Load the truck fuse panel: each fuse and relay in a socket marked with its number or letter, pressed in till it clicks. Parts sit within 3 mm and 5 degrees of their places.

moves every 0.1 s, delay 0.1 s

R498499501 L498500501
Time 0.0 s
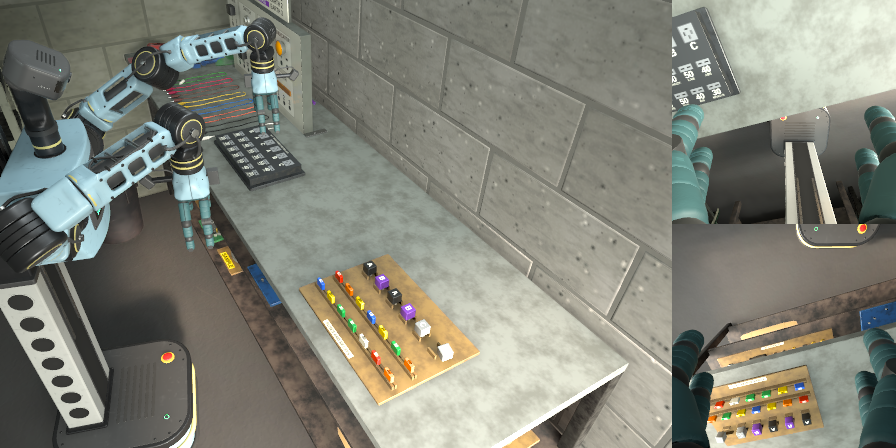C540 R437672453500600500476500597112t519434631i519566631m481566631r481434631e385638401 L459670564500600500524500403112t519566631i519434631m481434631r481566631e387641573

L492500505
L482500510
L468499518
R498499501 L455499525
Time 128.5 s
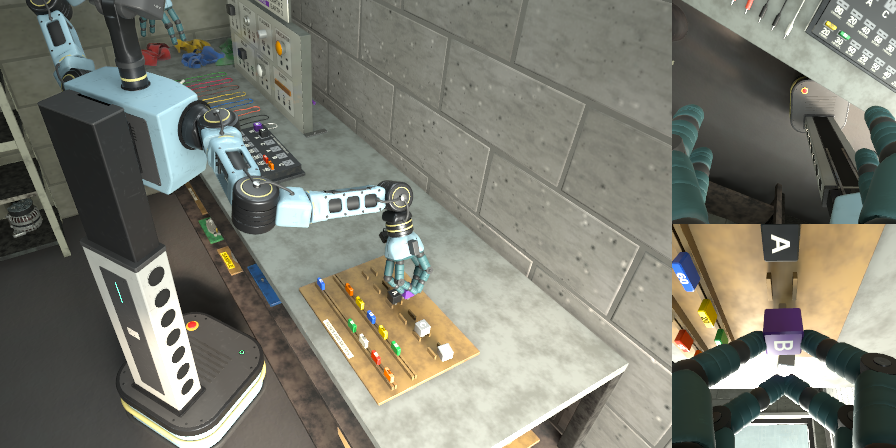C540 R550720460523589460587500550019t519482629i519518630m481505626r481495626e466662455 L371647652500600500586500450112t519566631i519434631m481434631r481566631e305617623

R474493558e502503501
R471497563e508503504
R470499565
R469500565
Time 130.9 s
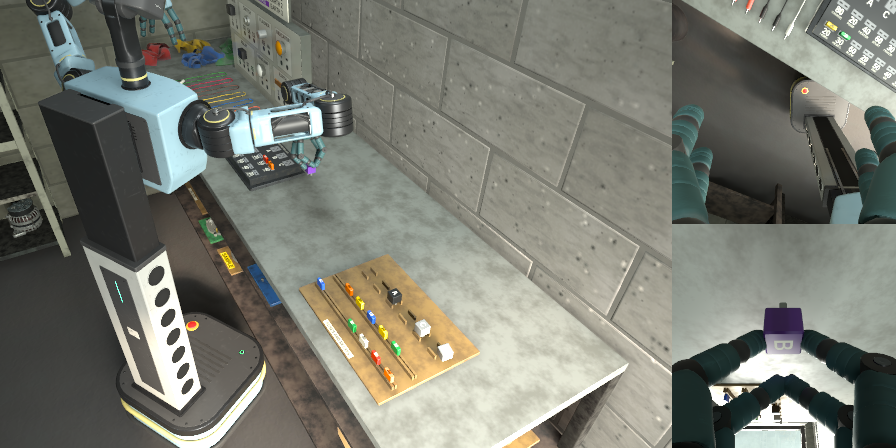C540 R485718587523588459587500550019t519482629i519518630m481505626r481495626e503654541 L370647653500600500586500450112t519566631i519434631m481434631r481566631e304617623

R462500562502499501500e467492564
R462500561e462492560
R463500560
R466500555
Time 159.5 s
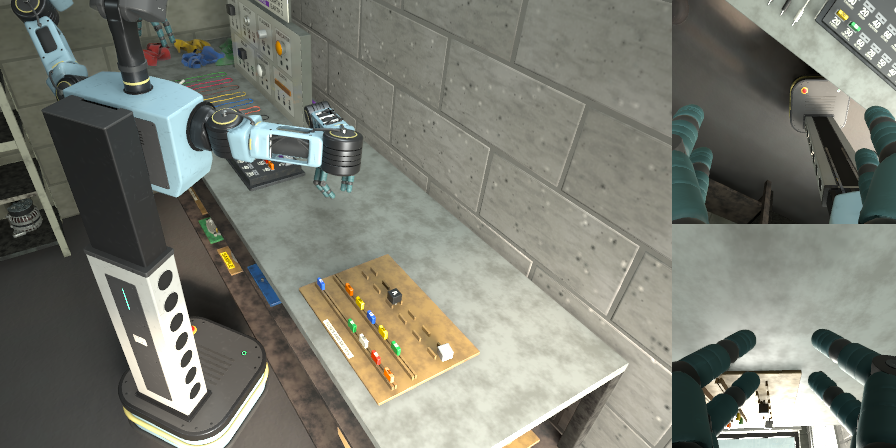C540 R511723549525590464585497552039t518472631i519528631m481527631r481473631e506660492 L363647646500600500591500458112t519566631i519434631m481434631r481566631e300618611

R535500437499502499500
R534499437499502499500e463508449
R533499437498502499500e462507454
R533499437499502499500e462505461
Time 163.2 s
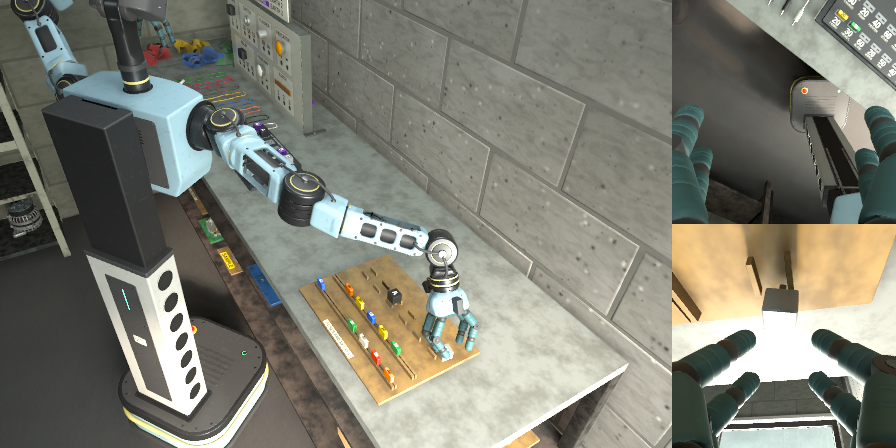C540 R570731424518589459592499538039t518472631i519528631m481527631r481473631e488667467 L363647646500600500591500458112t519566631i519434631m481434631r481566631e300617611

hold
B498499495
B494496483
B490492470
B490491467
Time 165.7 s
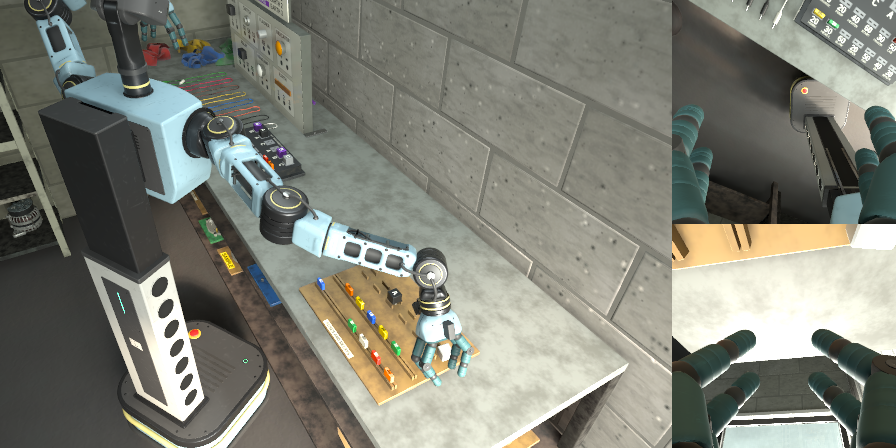C540 R563726405521589459590499544039t518472631i519528631m481527631r481473631e478665450 L374647643500600500587500450112t519566631i519434631m481434631r481566631e309617613

R504491511500476498500
R505492513500475498500
R505494514500475498500
R505495515500475498500
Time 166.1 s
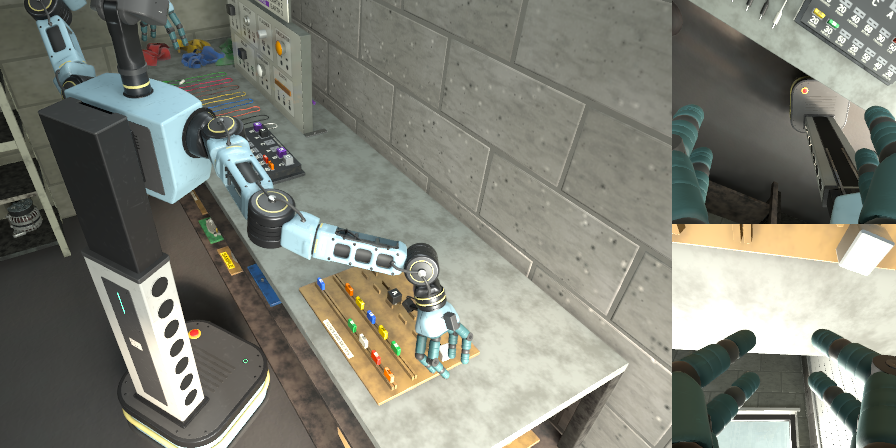C540 R565724409533588467574498567039t518472631i519528631m481527631r481473631e473665447 L374647642500600500587500450112t519566631i519434631m481434631r481566631e309617613

R505497515500475498500
R505498515500475498500
R505499515500475498500
R505499515501475498500
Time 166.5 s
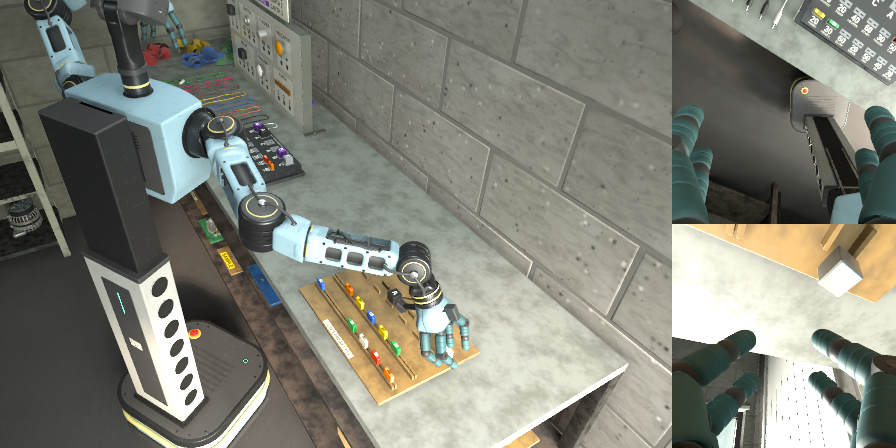C540 R567723414543587478551496586039t518472631i519528631m481527631r481473631e470666445 L374647643500600500587500450112t519566631i519434631m481434631r481566631e309617613

R505500515501475498500
R504501515501476498500
R504502515501475498500
R504503515501475498500
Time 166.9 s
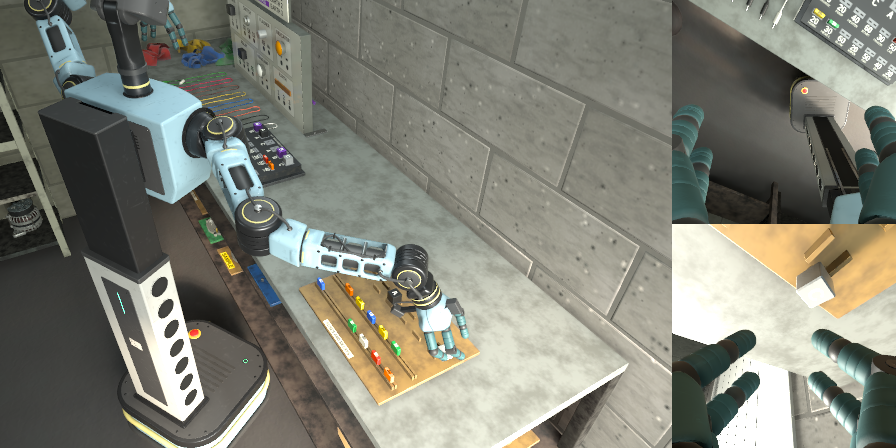C540 R569723420549587492525495597039t518472631i519528631m481527631r481473631e469669446 L374647642500600500587500450112t519566631i519434631m481434631r481566631e309617613

R504505514501475498500
R503507513501475499500
R503508511501476499500
R502509509501477499500
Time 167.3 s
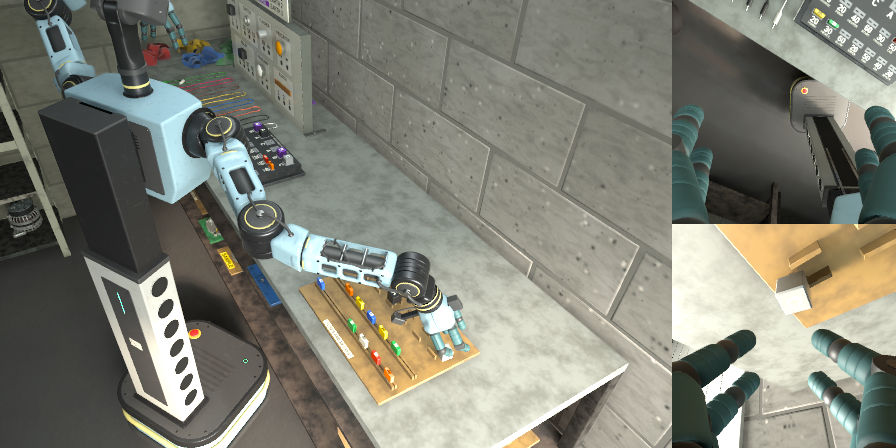C540 R571725425551586508496493600039t518472631i519528631m481527631r481473631e472673448 L374647643500600500587500450112t519566631i519434631m481434631r481566631e309617613

R501509507501480498500
R500508505501483499500
R499507503500486499500
R499506502500490500500
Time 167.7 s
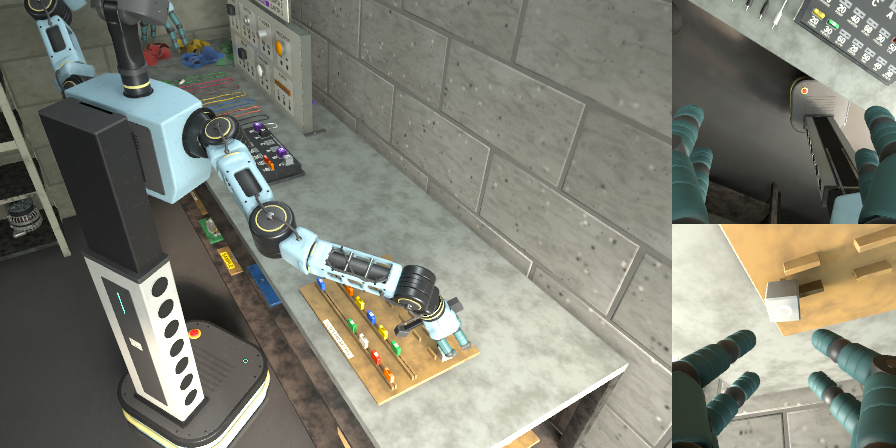C540 R572728427549585520473492596039t518472631i519528631m481527631r481473631e478674451 L374647642500600500587500450112t519566631i519434631m481434631r481566631e309617613

R499506501500493500500
R499504501
hold
hold
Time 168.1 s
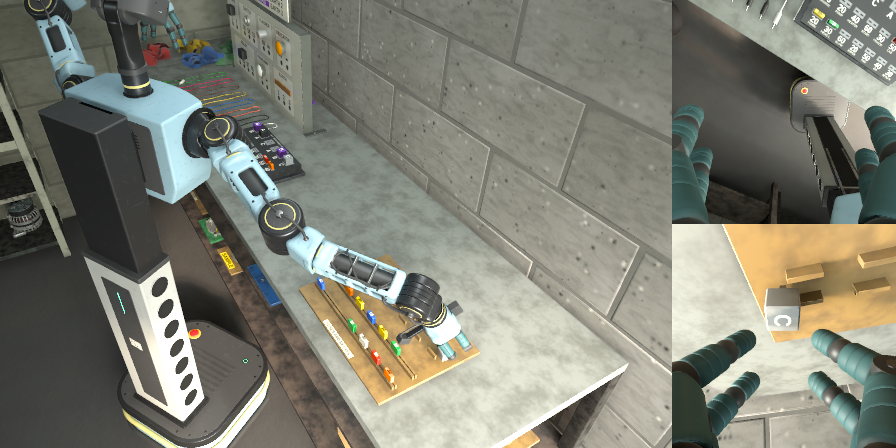C540 R572731428547585524466492594039t518472631i519528631m481527631r481473631e480675453 L374647643500600500587500450112t519566631i519434631m481434631r481566631e309617613

hold
R499506500501500499500
R499512500
R499515500501501499500
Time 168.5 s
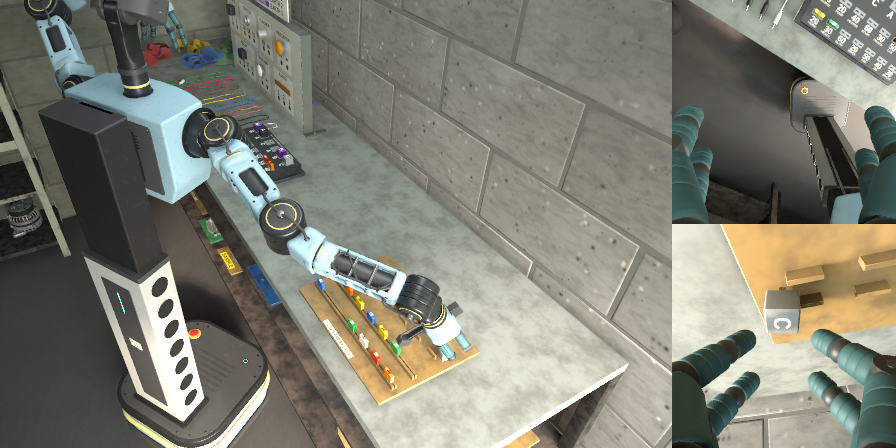C540 R572732428547584525465492593039t518472631i519528631m481527631r481473631e481675454 L374647643500600500587500450112t519566631i519434631m481434631r481566631e309617613

R499512500
R499507500
hold
hold
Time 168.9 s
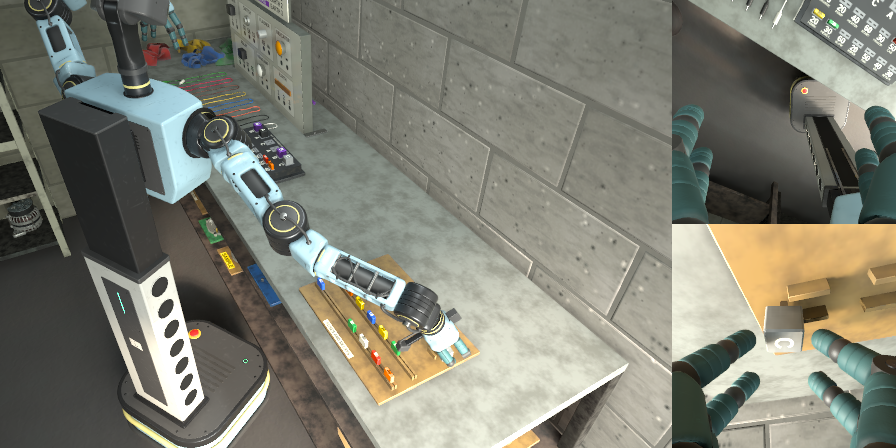C540 R572736428548584525466491594039t518472631i519528631m481527631r481473631e482677455 L374647643500600500587500450112t519566631i519434631m481434631r481566631e309617613

hold
Rt500506500i500495500m500495500r500505500
Rt500512500i500488500m500489500r500511500
Rt500503499i500496499m500496499r500504499
Rt500513495i500479493m500479493r500521493
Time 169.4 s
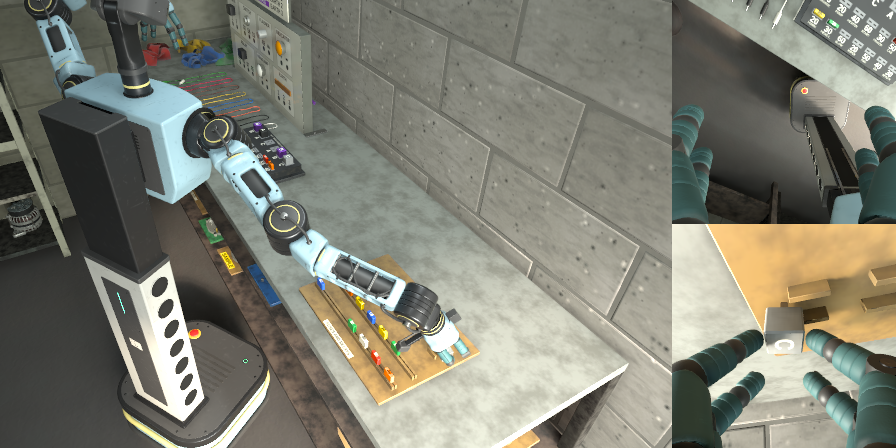C540 R572736428548584525466492594025t518480631i519521631m481520631r481479631e482677455 L374647643500600500587500450112t519566631i519434631m481434631r481566631e309617613

Rt500501500i500501500m500496500r500504500
Rt500498501m500499502
Rt500506499i500488497m500495499r500505499
Rt500520491i500468484m500475486r500525486
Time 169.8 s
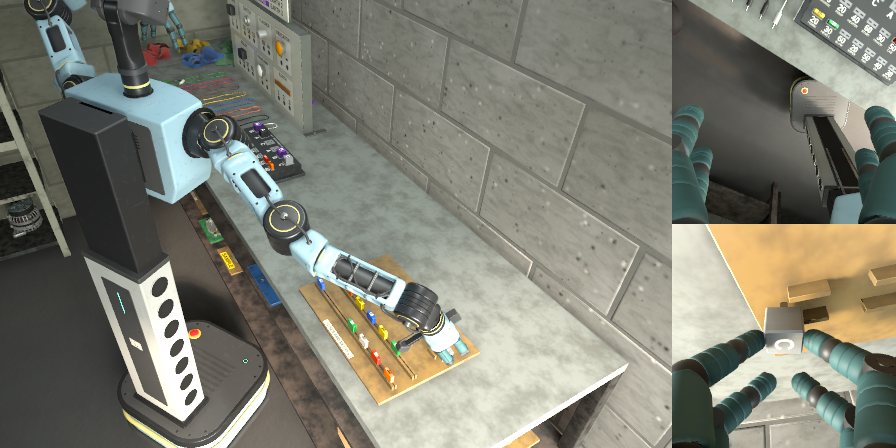C540 R572736428548584525466492594024t518480631i519520631m481514630r481486630e482677455 L374647643500600500587500450112t519566631i519434631m481434631r481566631e309617613

Rt500532483i500455470m500461471r500539471
Rt500530483i500458471m500469476r500531476
Rt500529485i500459473m500472480r500528480
Rt500527486i500460474m500474481r500527481
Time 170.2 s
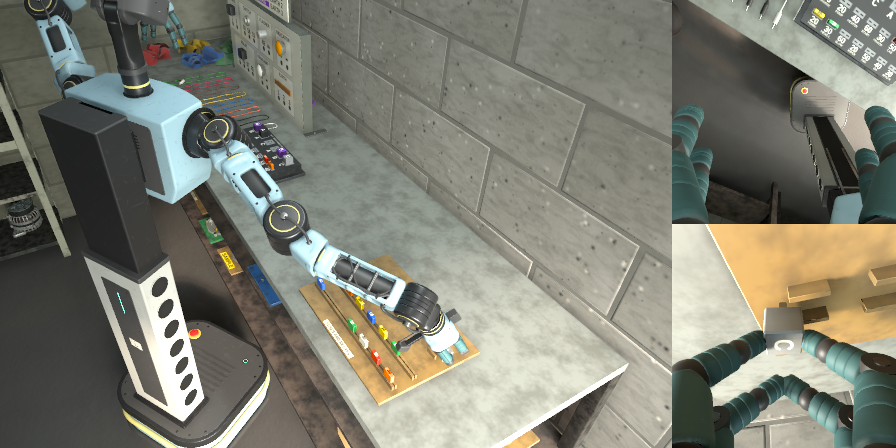C540 R572736428548584525466492594020t518482629i519518630m481505626r481495626e482677455 L374647643500600500587500450112t519566631i519434631m481434631r481566631e309617613

Rt500526487i500460475m500474482r500526482
Ri500461475m500475482
Rt500525488i500461476m500475483r500525483
R499494500
R498488500i500462477m500476484r500524484
R498478500t500524489
R498470500i500463478m500477484r500523484
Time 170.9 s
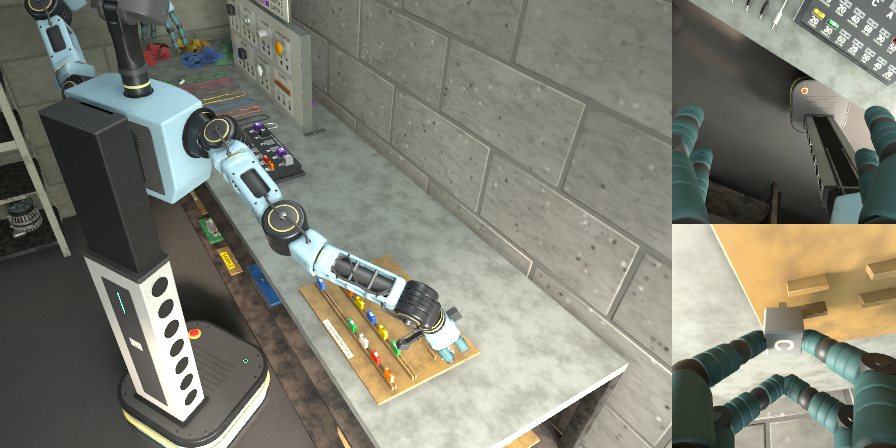C540 R572733428548584525466492594020t518482629i519518630m481505626r481495626e480676453 L374647643500600500587500450112t519566631i519434631m481434631r481566631e309617613

R499463500
R499461500
R499466501i500464479m500478485r500523485
R499473501
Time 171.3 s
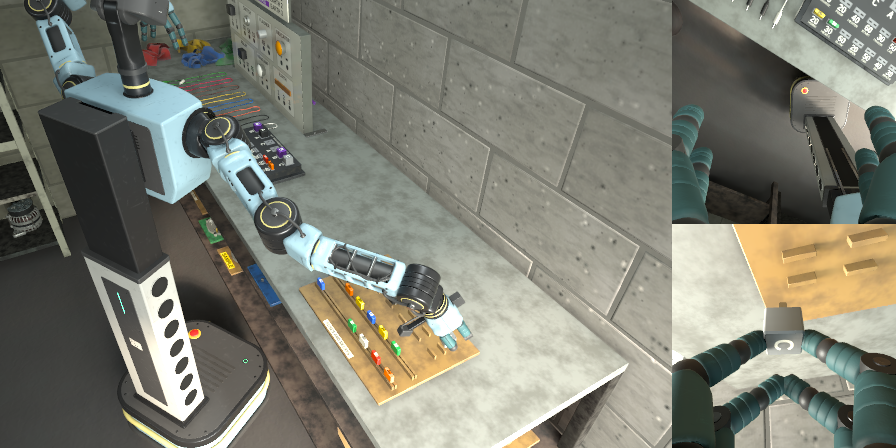C540 R572721428548584525466492594020t518482630i519518630m481505626r481495626e478671451 L374647643500600500587500450112t519566631i519434631m481434631r481566631e309617613

R499484501
R499492500
Rt500523490r500522486
hold
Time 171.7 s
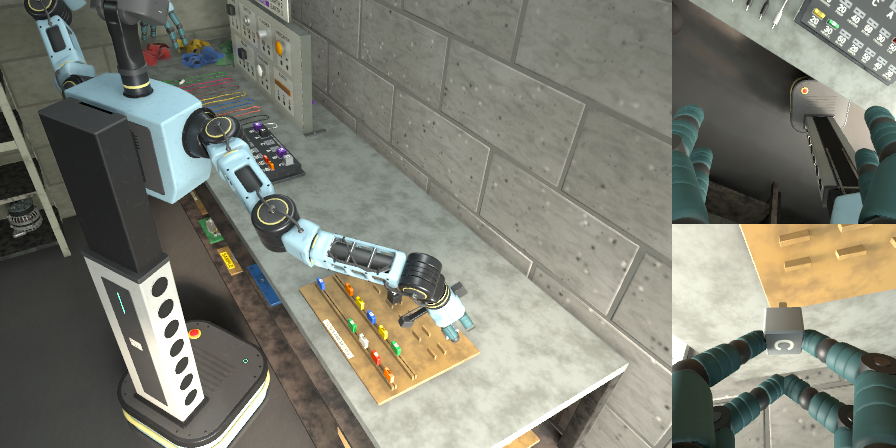C540 R572717428548584525466492594020t518482630i519518630m481505626r481495626e478670450 L374647642500600500587500450112t519566631i519434631m481434631r481566631e309617613

hold
B502503499
Rt500523490i500465480m500479486 B507512497
R498498501 B513524493
Rr500521486 B520536490
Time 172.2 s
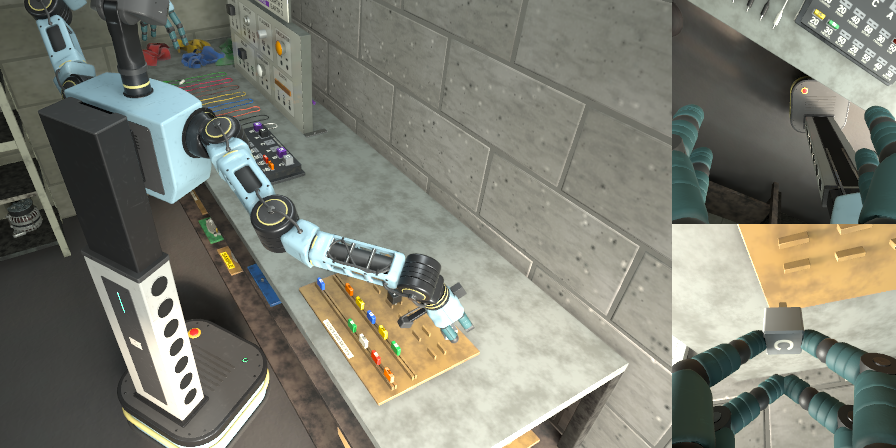C540 R570718429548584525467491594020t518482630i519518630m481505626r481495626e474670454 L374646644499600501587501450112t519566631i519434631m481434631r481566631e306618618

B526545487
Rt500522490 B529551486
B530553485
B529552485
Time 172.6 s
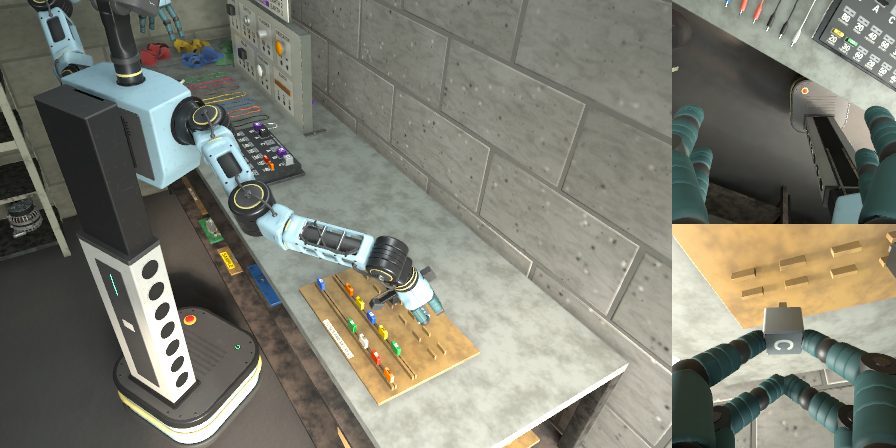C540 R554716442549584523471492595020t518482630i519518630m481505626r481495626e459670471 L366647666500600500585500447112t519566631i519434631m481434631r481566631e298618642

B527547486
B522539489
B516529492
B509516496
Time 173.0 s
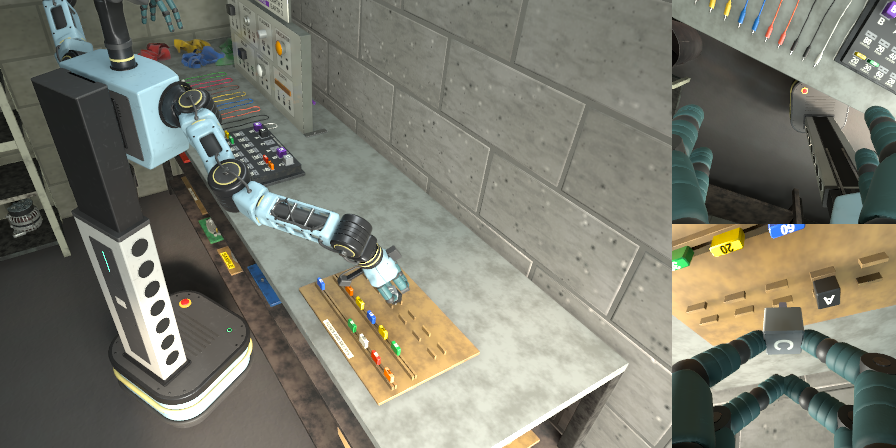C540 R540716456550584521474492596020t518482630i519518630m481505626r481495626e447670485 L360647686500600500582500443112t519566631i519434631m481434631r481566631e293617662

hold
hold
hold
hold
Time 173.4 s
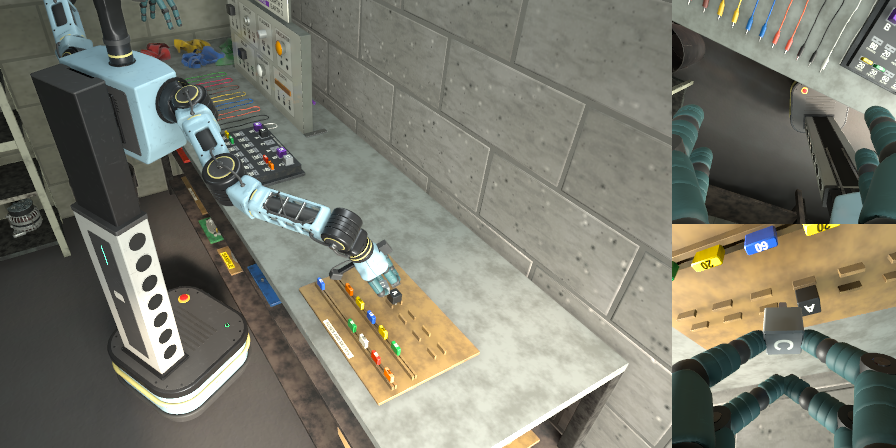C540 R538717456550584521475491596020t518482630i519518630m481505626r481495626e447670487 L360646687500600500582500443112t519566631i519434631m481434631r481566631e292617663

hold
hold
hold
hold
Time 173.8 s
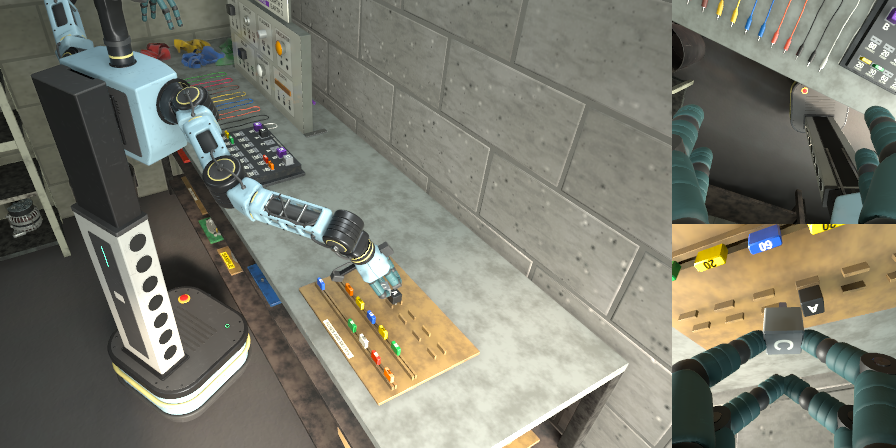C540 R538717457550584520475492596020t518482630i519518630m481505626r481495626e446670486 L360647688500600500582500443112t519566631i519434631m481434631r481566631e292617663

hold
hold
hold
hold
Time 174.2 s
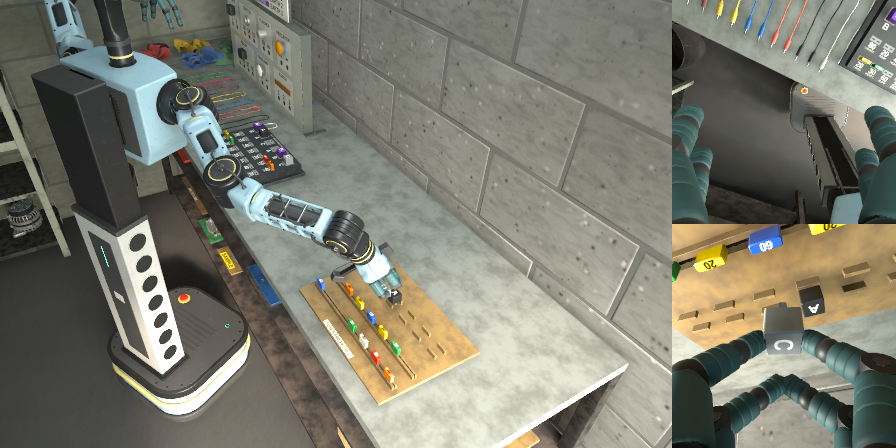C540 R538717456550584521475491596020t518482630i519518630m481505626r481495626e446670487 L360647687500600500582500443112t519566631i519434631m481434631r481566631e292617663

R498495508500501500500t500526487i500460474m500474481r500526481
R499492518500502500500t500530484i500456468m500470476r500530476
R498490532500504500500i500455467m500469475r500531475
R497491544500506500500
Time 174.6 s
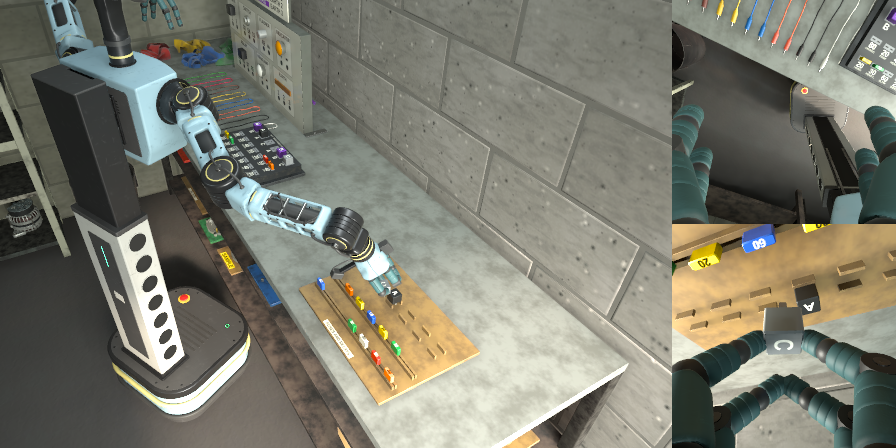C540 R538716460550584520476492597019t518482630i519518630m481505626r481495626e442671485 L360647687500600500582500443112t519566631i519434631m481434631r481566631e292617663

R494494557500508501500t500530484
R493497566500510501500
R492499571500511501500
R491500573500511500500
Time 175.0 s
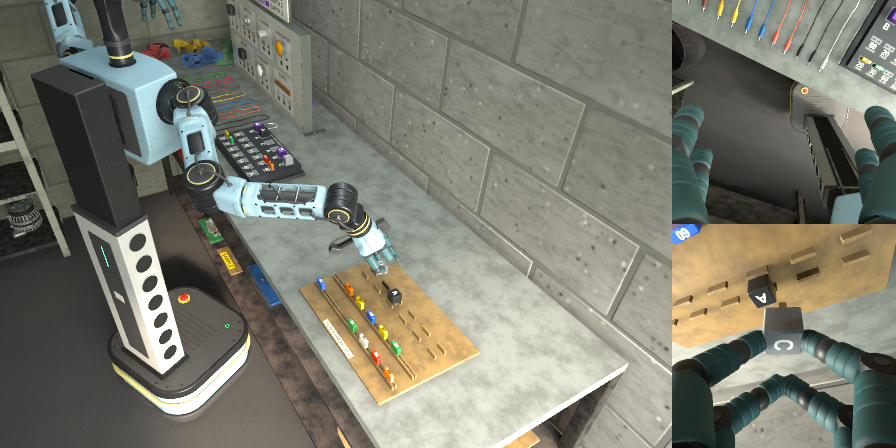C540 R537714478551585513486493599019t518482630i519518630m481505626r481495626e432670482 L360647687500600500582500443112t519566631i519434631m481434631r481566631e292617663

R490499573501511500500
R488499573501512501500e500494499
R486499572501512501500e507497501
R485500571500512501500
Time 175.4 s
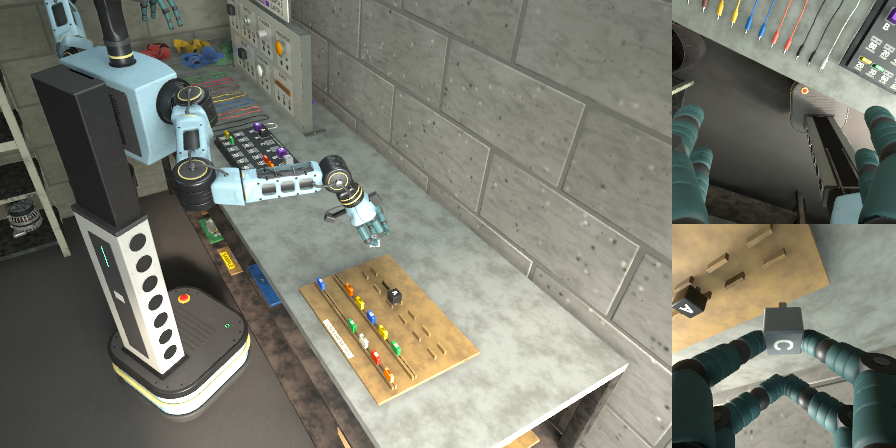C540 R534714502552585506500493600019t518482630i519518630m481505626r481495626e431668481 L360647687500600500582500443112t519566631i519434631m481434631r481566631e292617663

R483500571500512501500
R482500570500512501500e526496506
R480499569501512501500e532498510
R479499569501512501500e538497513
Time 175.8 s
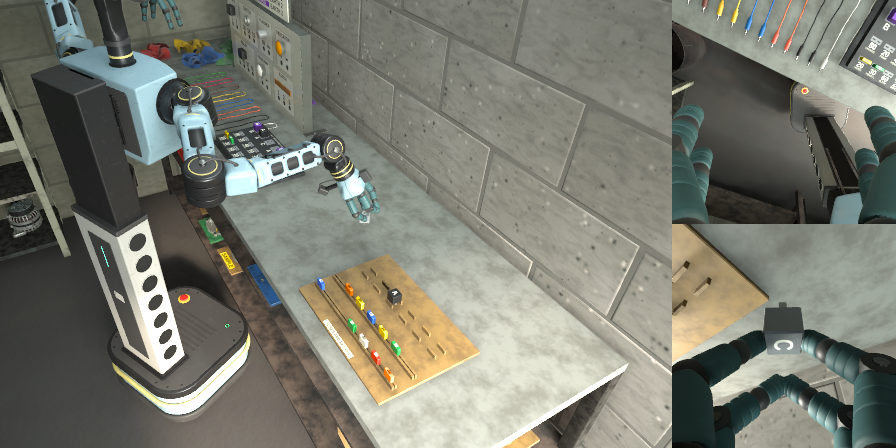C540 R528714526551586498514494599019t518482630i519518630m481505626r481495626e439666483 L360647687500600500582500443112t519566631i519434631m481434631r481566631e292617663

R477499568501512501500e544497519
R475500568500512501500e549494523
R474499566500512501500e553493531
R472499566500512501500e555490537
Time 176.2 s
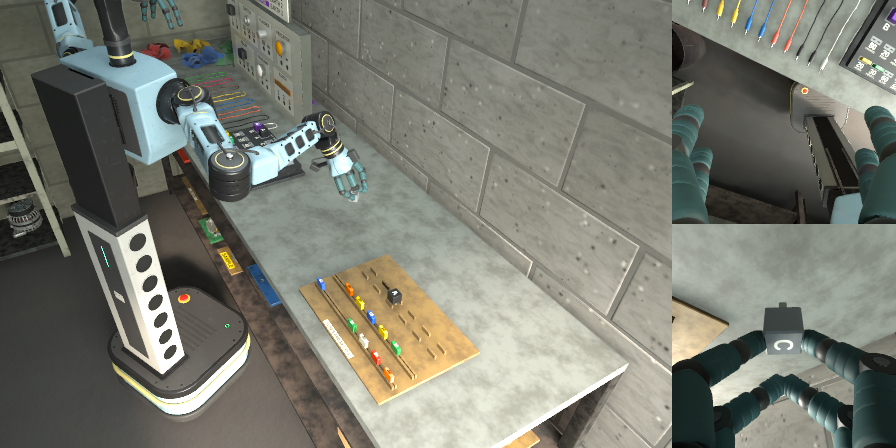C540 R520714548550586491528494596019t518482630i519518630m481505626r481495626e455665490 L360647687500600500582500443112t519566631i519434631m481434631r481566631e292617663

R470499565501512501500e555488546
R469499564501513501500
R467500563501513501500
R466500563501512501500
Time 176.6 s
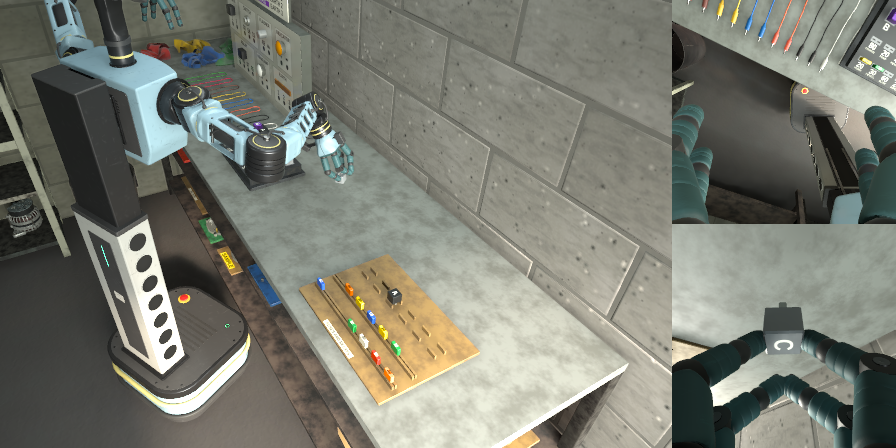C540 R511714570547587484542494591019t518482630i519518630m481505626r481495626e473660507 L360647687500600500582500443112t519566631i519434631m481434631r481566631e292617663

R464500562501512502500
R463499561501512502500e530481576
R461499560501512502500e523484577
R460499559501512501500e515486578
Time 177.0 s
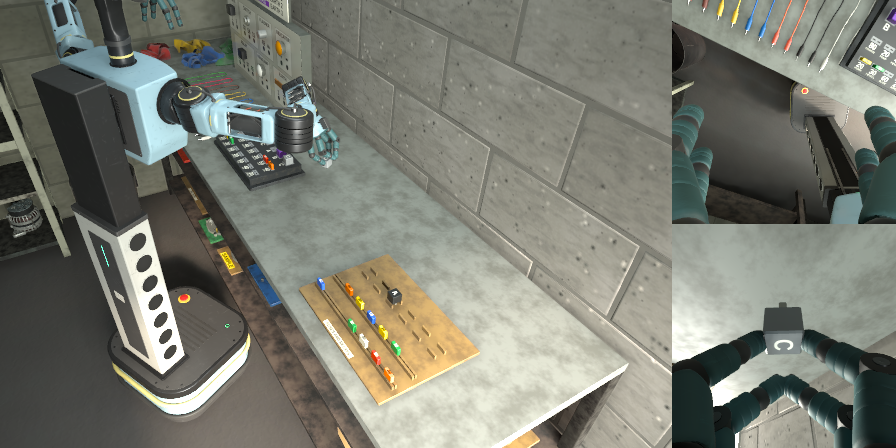C540 R499715591543587477554495584019t518482630i519518630m481505626r481495626e484654532 L360647688500600500582500443112t519566631i519434631m481434631r481566631e292617663

R459499558501512501500e507490578
R457500558501512501500
R456500557501512502500
R455500556501512502500
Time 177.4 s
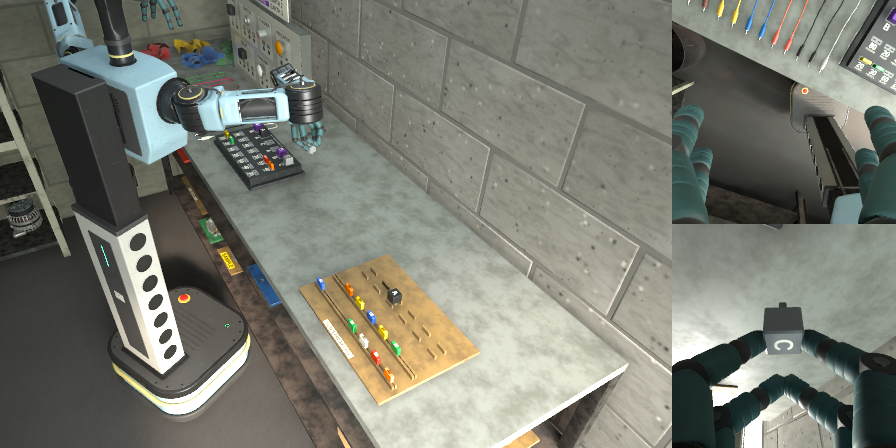C540 R485715611539588471566495575019t518482630i519518630m481505626r481495626e485651558 L360647688500600500582500443112t519566631i519434631m481434631r481566631e292617663

R454500555501512502500e481497568
R453500554502512501500e474492567
R452500552502511501500e469494564
R452500550502511501500e465492558
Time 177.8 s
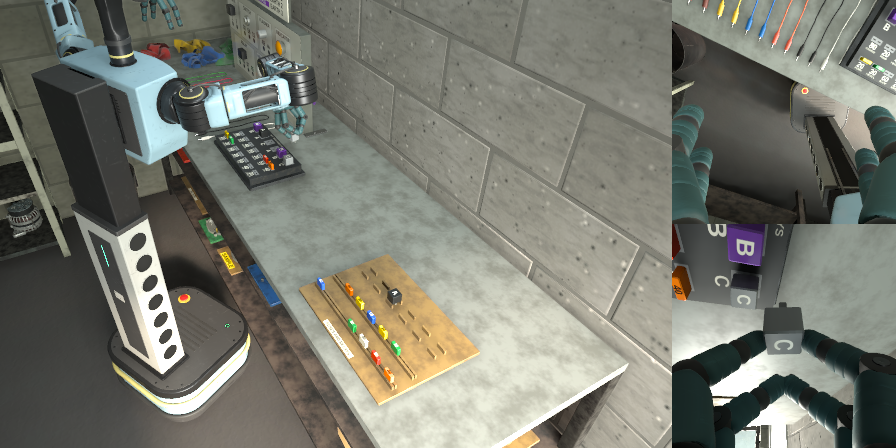C540 R469715629533588466576496565019t518482630i519518630m481505626r481495626e477650580 L360647688500600500582500443112t519566631i519434631m481434631r481566631e292617663

R456503545502510501500e464496551
R461506540502509501500
R468510532502508501500
R475514524502506501500
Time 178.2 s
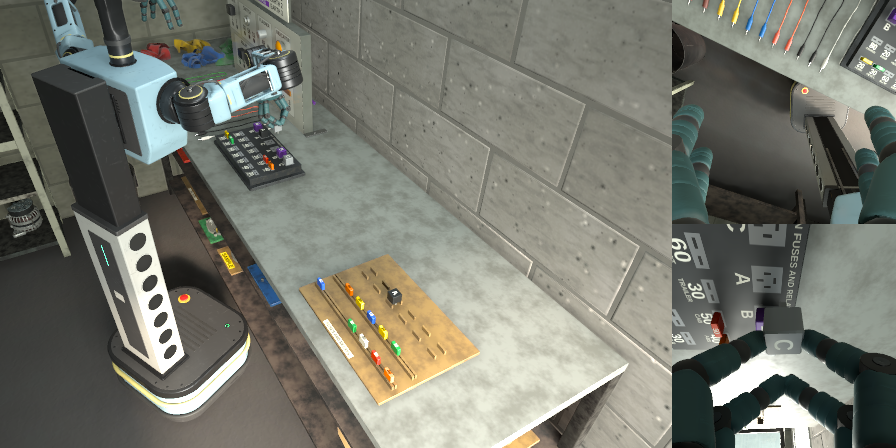C540 R454716644529588463583496556019t518482630i519518630m481505626r481495626e465650596 L360647688500600500582500443112t519566631i519434631m481434631r481566631e292617663

R484515514501504501500
R492513507
R497509502501501501500
R500504500
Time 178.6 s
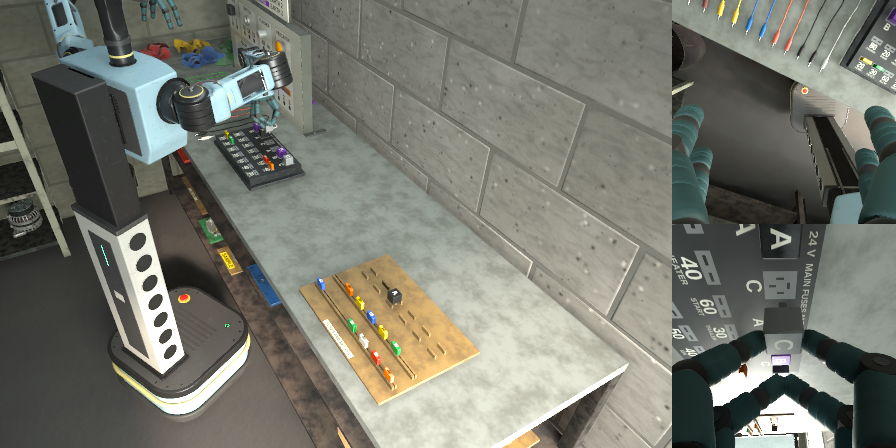C540 R448721649526589462586497552019t518482630i519518630m481505626r481495626e461654600 L360647688500600500582500443112t519566631i519434631m481434631r481566631e292617663

Ri500455466
R501500499501500500500
hold
hold
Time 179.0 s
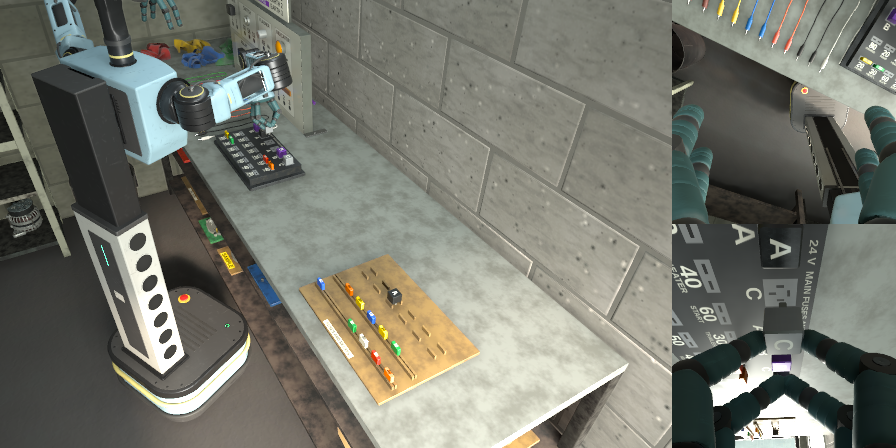C540 R448722650526589463586496551019t518482630i519518630m481505626r481495626e461654600 L360647688500600500582500443112t519566631i519434631m481434631r481566631e292617663

R501506497
R502513495
R502517494501500501500
R502517495
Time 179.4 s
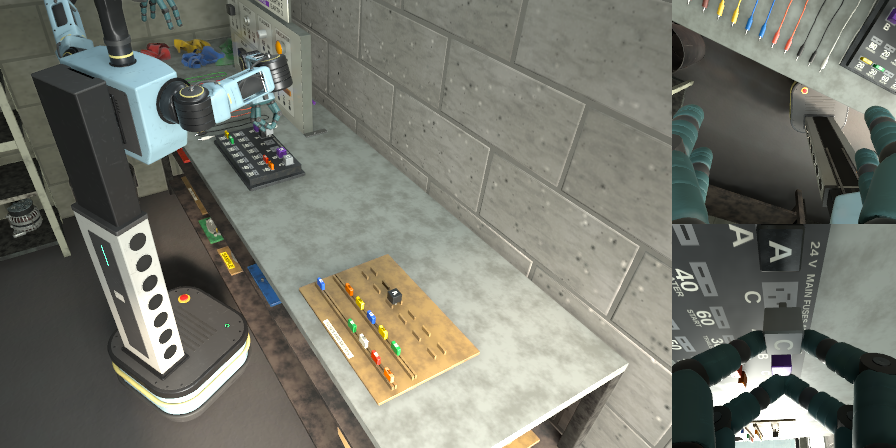C540 R449725649526589463586496551019t518482630i519518630m481505626r481495626e461656600 L360647688500600500582500443112t519566631i519434631m481434631r481566631e292617663

R501513496
R501510497
R500508498
R500507499
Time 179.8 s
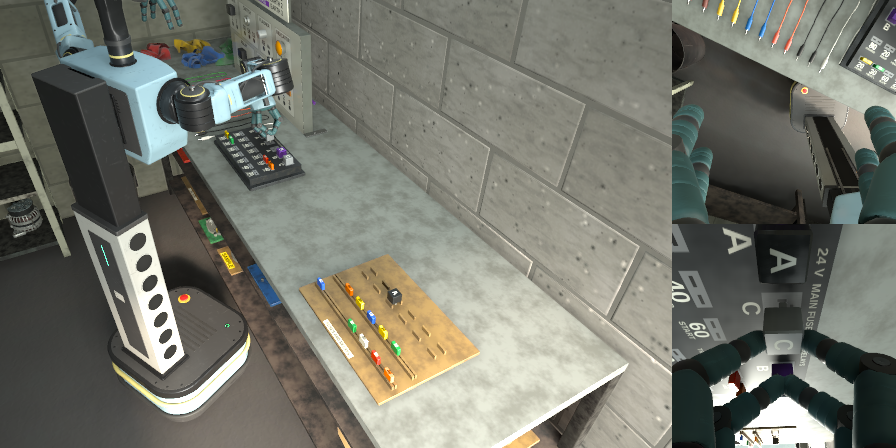C540 R449729648525590464586497551019t518482630i519518630m481505626r481495626e462658599 L360647688500600500582500443112t519566631i519434631m481434631r481566631e292617663

R500507499
R501508498
R501507498
hold
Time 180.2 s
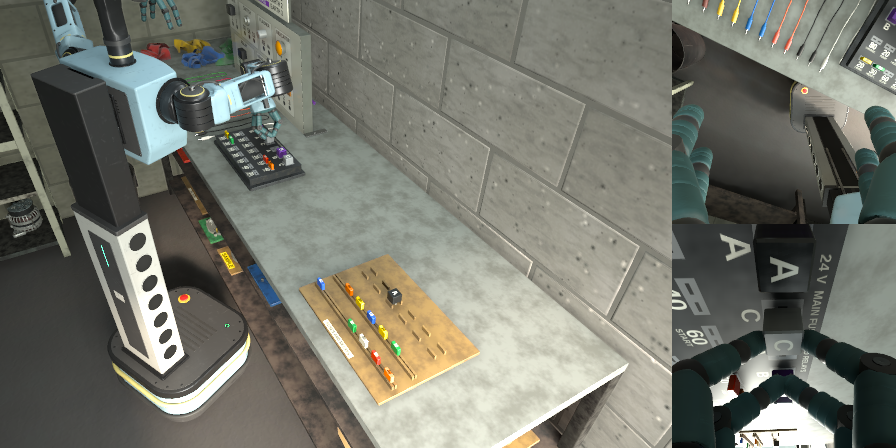C540 R449731648525590464586496551019t518482630i519518630m481505626r481495626e462659600 L360647687500600500582500443112t519566631i519434631m481434631r481566631e292617663

hold
R501508499
R501511498
R501513498
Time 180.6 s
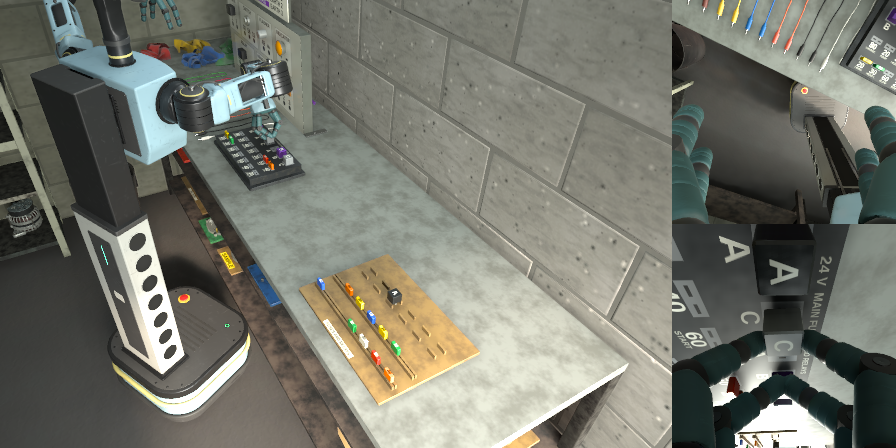C540 R449732648525590464586496551019t518482630i519518630m481505626r481495626e462659600 L360647688500600500582500443112t519566631i519434631m481434631r481566631e292617663

R502514498e497503502
R501513498t501531483i500456468e497502502
R501512498e498505501
R501508498e498503502
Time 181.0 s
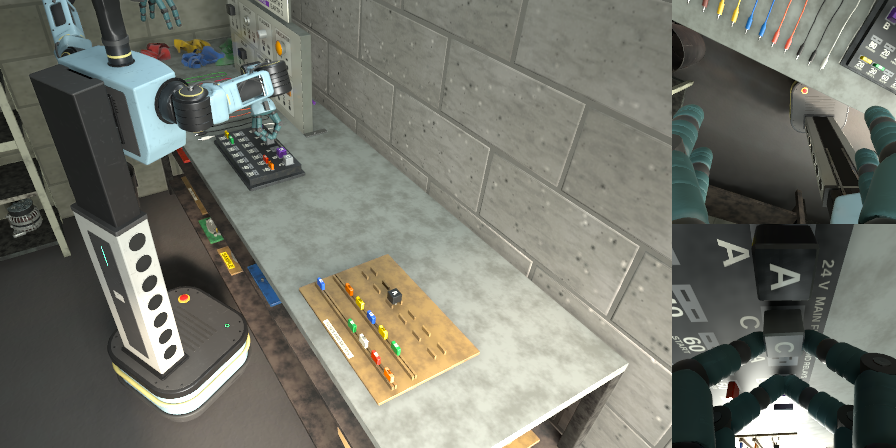C540 R449732648525590465586496551019t518483629i519518630m481505626r481495626e461659600 L359647687500600500582500443112t519566631i519434631m481434631r481566631e292617663

R501503499e499503501
R501500500e498500502
R501498500
R500498500
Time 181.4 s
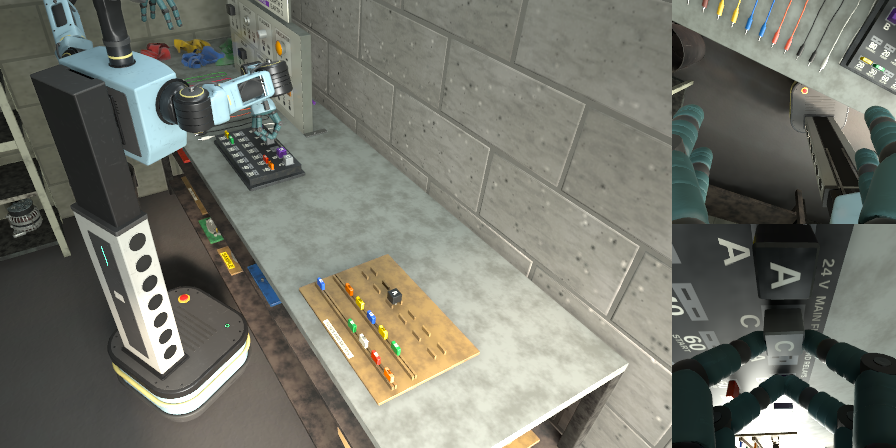C540 R449732648525590464586497551019t518482629i519518630m481505626r481495626e461659600 L360647688500600500582500443112t519566631i519434631m481434631r481566631e292618663

hold
hold
Rt500516493i500474488m500483489r500517489
Rt499500500i500499500m500499500r500499500
Rt500498500i500502500m500502500r500498500
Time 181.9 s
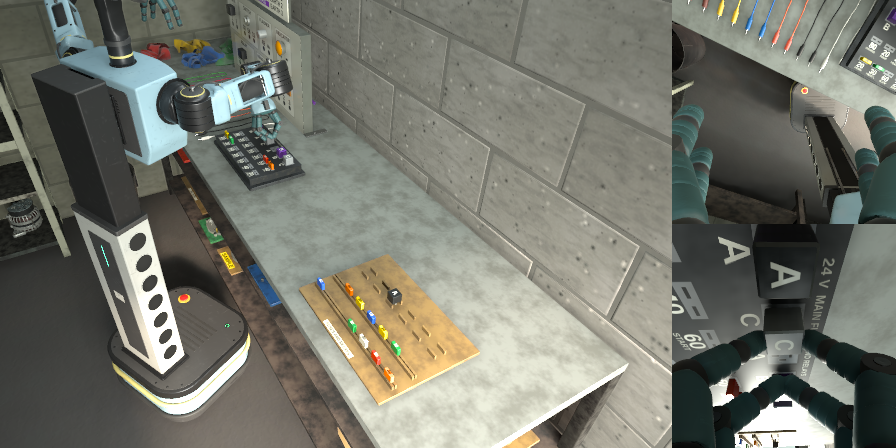C540 R449732648525590464586497552021t518481629i519519630m481505626r481494627e461659600 L360647688500600500582500443112t519566631i519434631m481434631r481566631e292618663

R500499499t500497500i500504500m500504500r500496500
Rt501492500i500508500m500514502r500487502
Rt500490501i500508500m500516503r500485503
Rt500494501i500505500m500515503r500485503
